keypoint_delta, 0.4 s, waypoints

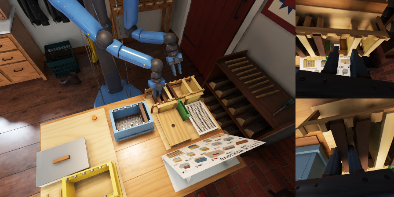R 89 813 568, 9 97 -23, 93 0 36, 19. L 228 746 711, 32 83 -46, 92 -17 34, 28. Base. Camera 921, 3 83 55, 100 -4 0

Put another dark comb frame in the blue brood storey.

R496391495519500507483499494
